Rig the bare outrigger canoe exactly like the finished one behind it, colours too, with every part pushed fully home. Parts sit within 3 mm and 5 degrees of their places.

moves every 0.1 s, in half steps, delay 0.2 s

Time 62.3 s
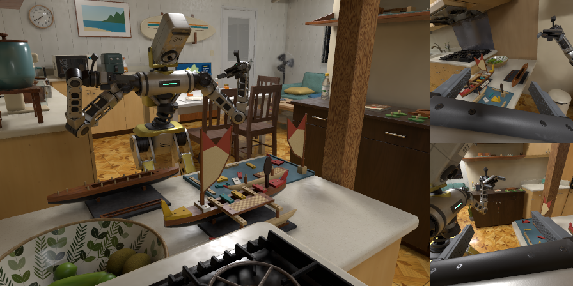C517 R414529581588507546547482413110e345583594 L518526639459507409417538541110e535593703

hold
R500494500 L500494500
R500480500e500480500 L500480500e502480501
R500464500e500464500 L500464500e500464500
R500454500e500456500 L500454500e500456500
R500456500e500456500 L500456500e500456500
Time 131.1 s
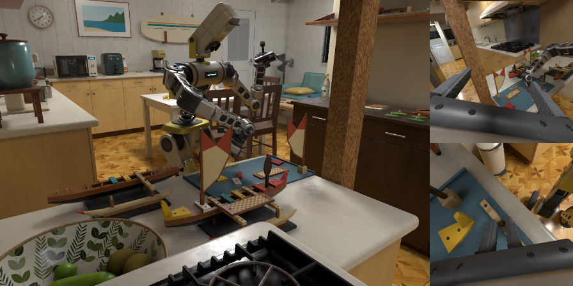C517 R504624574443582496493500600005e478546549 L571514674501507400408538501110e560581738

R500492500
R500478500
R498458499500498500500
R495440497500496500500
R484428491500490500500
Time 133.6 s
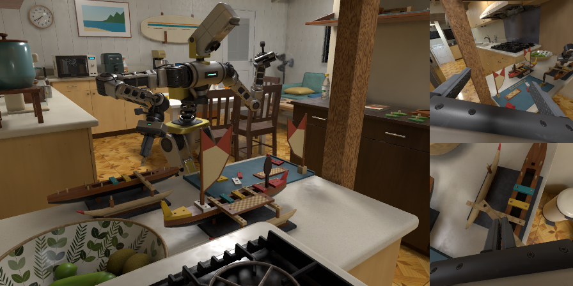C517 R434593519479582447407500538005e386534586 L571514674501506400408538501110e560581738

R444506415500464500500e501492498
R449512415498468499500e509492480 Le500500500
R457520417498472499500e514496467
R469526428500478500500e520502456
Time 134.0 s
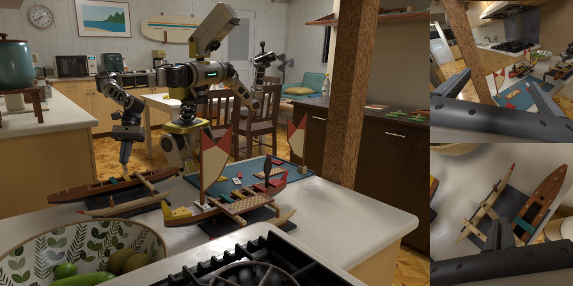C517 R422594504491582444401500515005e384533590 L571514674501506400408538501110e560581738

R481532444500484500500e521506457
R491536463
R497532480500496500500
R499522493
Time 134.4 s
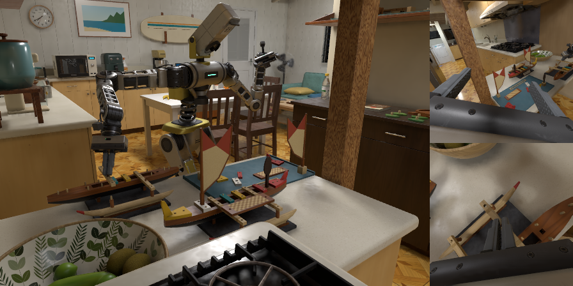C517 R413599487503582443400500495005e387533583 L571514674501507400408538501110e561581738

R501510498
hold
hold
hold
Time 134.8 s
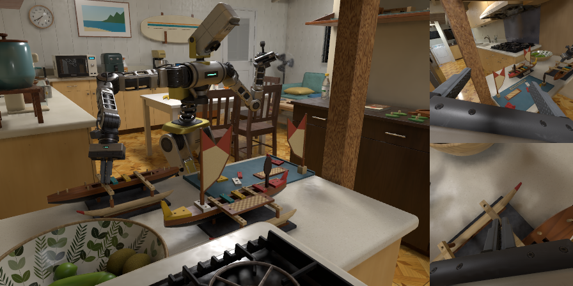C517 R412604484504582443400500493005e389533580 L571514674501507400408538501110e560581738

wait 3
R503502499
hold
R500500500
hold
hold
R500502500
R498504499501502498500
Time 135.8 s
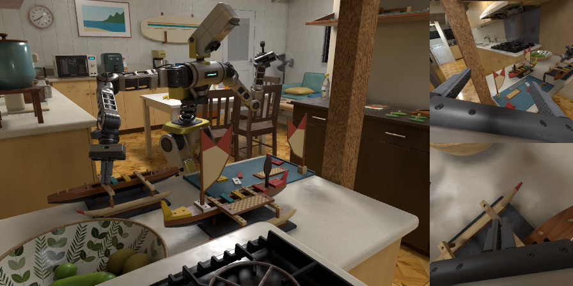C517 R412604484504582443400500493005e389533579 L571514674501507400408538501110e560581738

R498504499
R500504500
R500504500
R500506500
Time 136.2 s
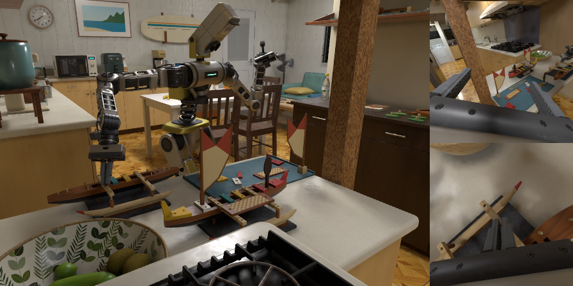C517 R412605484504582443400501494005e389533579 L571514674501507400408538501110e560581738

R500508500
R500508500
R500508500
R500512500
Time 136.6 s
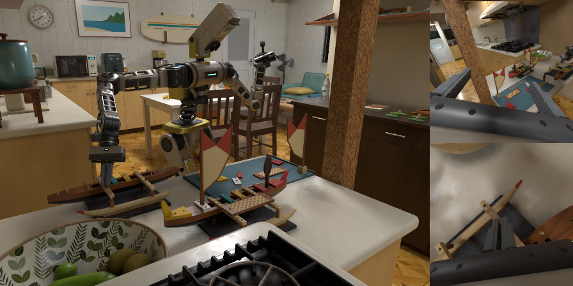C517 R412607484504582443400501494005e389534579 L571514674501507400408538501110e560581738

R500512500500500500500
hold
hold
R499516502
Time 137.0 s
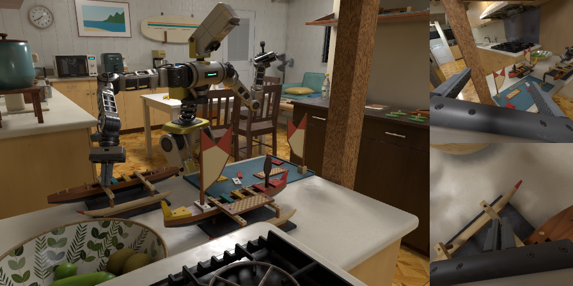C517 R412607484504582442400500494005e389534578 L571514674501506400408538501110e560581738

R501522503
R500526504504500500500
R501518503
R501528507504500500500e504508497
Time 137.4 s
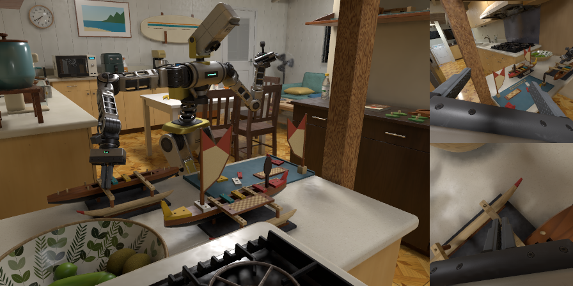C517 R412609484504582443400500494005e390534578 L571514674501507400408538501110e560581738

R500540509
R500540509
R500536509
R499522506
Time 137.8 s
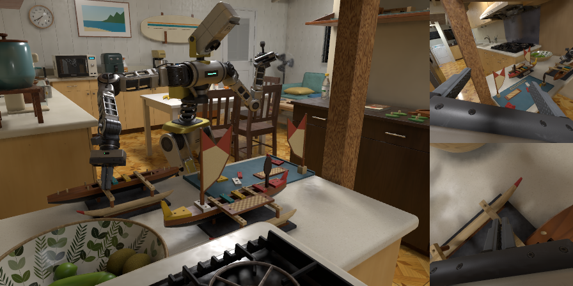C517 R412610484504581441400500494005e390535578 L571514674501506400408538501110e560581738

R501508503507500499500
R502504501
hold
hold
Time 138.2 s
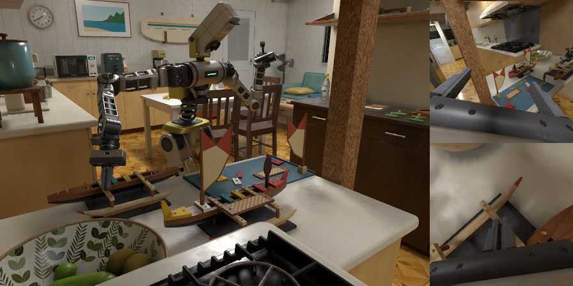C517 R412610484504582442400500494005e390534578 L571514674501507400408538501110e560581738

R502504501502498501525
hold
hold
hold
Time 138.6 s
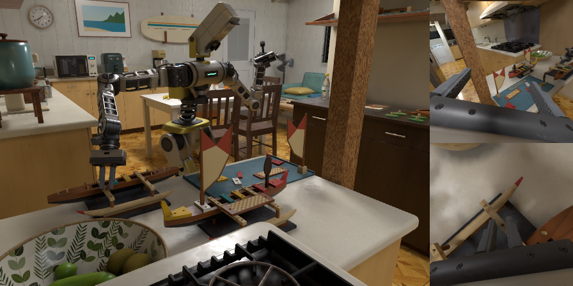C517 R412610484504582443400500493029e390534578 L571514674501506400408538501110e560581738

R500496500
R500484504
R501472507
R505464507
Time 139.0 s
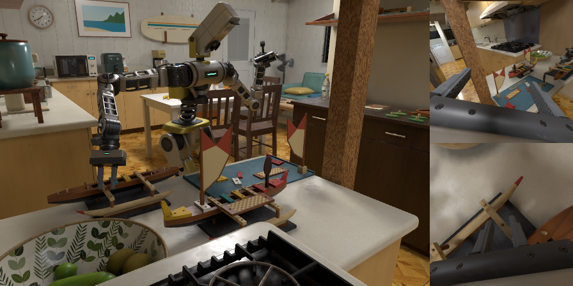C517 R412609484504582443400500494030e390534578 L571514674501507400408538501110e560581738

R517464507e491500516
R538470502498500499500
R560478499
R584486496498502499500
